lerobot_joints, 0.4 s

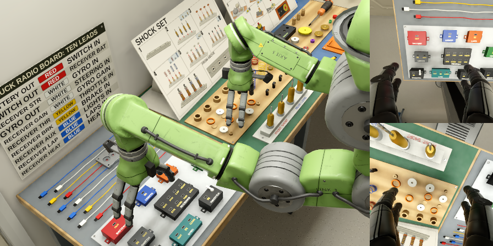R joints -9 -6 46 69 126 139 26, 494 -136 79, 0 0 -100, -33 94 0, 126, tips 19 -75 146, 18 73 147, -18 74 147, -18 -74 147. L joints 16 -19 79 51 124 143 -162, 472 311 151, 0 0 -100, 0 -100 0, 126, tips 18 74 147, 18 -74 147, -18 -74 147, -18 74 147. Torso joints 813. Base. Camera 3 664 910, 49 -54 -69, -79 -61 -8
{"right_j1.pos": -8.5, "right_j2.pos": -6.3, "right_j3.pos": 45.5, "right_j4.pos": 69.4, "right_j5.pos": 126.3, "right_j6.pos": 139.4, "right_j7.pos": 25.5, "right_grip.pos": 100, "right_thumb_x.pos": 18.5, "right_thumb_y.pos": -75.4, "right_thumb_z.pos": 146.4, "right_index_x.pos": 18.4, "right_index_y.pos": 73.3, "right_index_z.pos": 146.7, "right_middle_x.pos": -18.4, "right_middle_y.pos": 73.6, "right_middle_z.pos": 147.0, "right_ring_x.pos": -18.4, "right_ring_y.pos": -73.5, "right_ring_z.pos": 146.7, "left_j1.pos": 16.2, "left_j2.pos": -19.4, "left_j3.pos": 79.1, "left_j4.pos": 50.9, "left_j5.pos": 123.8, "left_j6.pos": 143.1, "left_j7.pos": -162.5, "left_grip.pos": 100, "left_thumb_x.pos": 18.4, "left_thumb_y.pos": 74.0, "left_thumb_z.pos": 146.6, "left_index_x.pos": 18.4, "left_index_y.pos": -74.1, "left_index_z.pos": 146.5, "left_middle_x.pos": -18.4, "left_middle_y.pos": -74.1, "left_middle_z.pos": 146.5, "left_ring_x.pos": -18.4, "left_ring_y.pos": 74.1, "left_ring_z.pos": 146.5, "t1.pos": 812.8, "forward.pos": 0.0, "left.pos": 0.0, "turn_left.pos": 0.0}

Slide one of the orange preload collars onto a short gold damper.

{"right_j1.pos": -10.1, "right_j2.pos": 14.8, "right_j3.pos": 28.0, "right_j4.pos": 59.0, "right_j5.pos": 131.6, "right_j6.pos": 136.0, "right_j7.pos": 63.6, "right_grip.pos": 80, "right_thumb_x.pos": 18.5, "right_thumb_y.pos": -57.5, "right_thumb_z.pos": 146.8, "right_index_x.pos": 18.4, "right_index_y.pos": 56.5, "right_index_z.pos": 146.5, "right_middle_x.pos": -18.4, "right_middle_y.pos": 58.2, "right_middle_z.pos": 146.8, "right_ring_x.pos": -18.4, "right_ring_y.pos": -57.0, "right_ring_z.pos": 146.6, "left_j1.pos": 16.2, "left_j2.pos": -19.3, "left_j3.pos": 79.0, "left_j4.pos": 50.8, "left_j5.pos": 123.8, "left_j6.pos": 143.1, "left_j7.pos": -162.4, "left_grip.pos": 100, "left_thumb_x.pos": 18.4, "left_thumb_y.pos": 74.0, "left_thumb_z.pos": 146.6, "left_index_x.pos": 18.4, "left_index_y.pos": -74.1, "left_index_z.pos": 146.5, "left_middle_x.pos": -18.4, "left_middle_y.pos": -74.1, "left_middle_z.pos": 146.5, "left_ring_x.pos": -18.4, "left_ring_y.pos": 74.1, "left_ring_z.pos": 146.5, "t1.pos": 812.8, "forward.pos": 0.1, "left.pos": 0.1, "turn_left.pos": 0.0}
